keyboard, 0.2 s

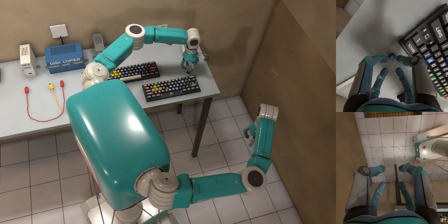R 443 1260 701, 1 100 0, -85 1 53, 44, tips 0 -29 123, 29 0 124, 0 29 123, -29 0 123. L 176 1327 1181, 1 100 -1, 35 -1 -94, 29, tips 0 22 124, 21 0 123, 0 -21 123, -21 0 123. Base. Camera 2194, 4 83 55, 100 -5 0

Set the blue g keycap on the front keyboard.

L> d1 f20 s1
